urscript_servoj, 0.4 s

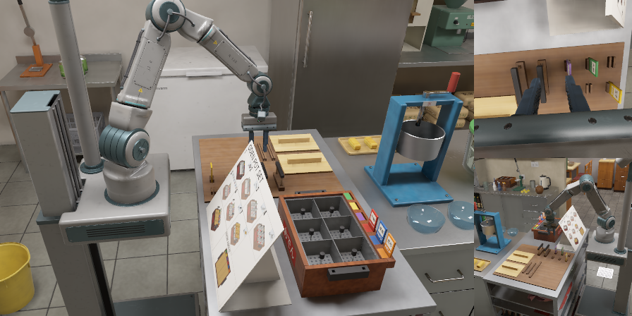R joints -53 27 -40 115 14 46 96, 477 123 192, 0 -13 -99, -100 2 0, 34. Torso joints 605. Base. Camera 228 -1004 859, 13 84 -52, 99 -15 1
servoj([-0.9206, 0.4730, -0.7065, 2.0083, 0.2481, 0.8109, 1.6804])
rq_move(176)
set_torso([0.605])
set_base([0.000, 0.000, 0.0000])

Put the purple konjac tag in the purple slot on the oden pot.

servoj([-0.9495, 0.5376, -0.6461, 2.1317, 0.3036, 0.6425, 1.7042])
set_base([0.000, 0.000, -0.0002])
